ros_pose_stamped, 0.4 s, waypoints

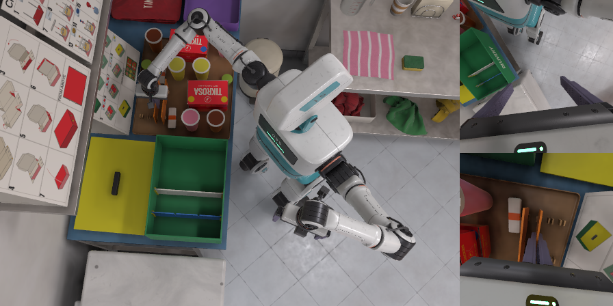R 362 -516 56, -1 -1 -100, 77 -64 0, 4. L 298 273 494, 0 0 -100, -50 87 0, 128. Base. Camera 594 260 1836, -19 -22 -96, -80 60 3
right_pose: {position: {x: 0.3623, y: -0.5162, z: 0.0563}, orientation: {x: 0.907, y: 0.422, z: -0.004, w: 0.002}}
right_gripper: {position: 0.0038}
left_pose: {position: {x: 0.2982, y: 0.2729, z: 0.4944}, orientation: {x: -0.259, y: 0.966, z: 0.000, w: 0.000}}
left_gripper: {position: 0.1280}
base: {forward: 0.0000, left: 0.0000, turn_left: 0.000}

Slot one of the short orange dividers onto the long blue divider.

right_pose: {position: {x: 0.3622, y: -0.5163, z: 0.0683}, orientation: {x: 0.907, y: 0.422, z: -0.003, w: 0.002}}
right_gripper: {position: 0.0004}
left_pose: {position: {x: 0.2981, y: 0.2728, z: 0.4944}, orientation: {x: -0.259, y: 0.966, z: 0.000, w: 0.000}}
